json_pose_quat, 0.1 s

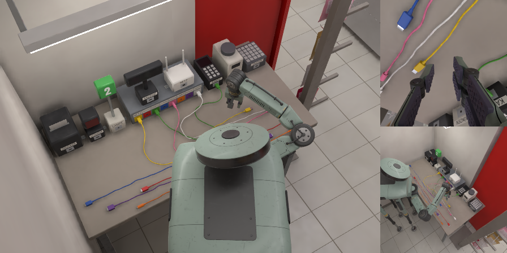R 628 -63 92, 18 -6 -98, 32 95 0, 31. Base. Camera -577 99 1771, 54 2 -84, 3 -100 -1
{"arm": {"position": [0.628, -0.063, 0.092], "rotation": [0.094, 0.160, 0.983, -0.015], "gripper": 0.031}, "base": [0.000, 0.000, 0.000]}

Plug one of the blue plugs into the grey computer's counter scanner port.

{"arm": {"position": [0.607, -0.071, 0.090], "rotation": [0.093, 0.240, 0.966, -0.022]}}
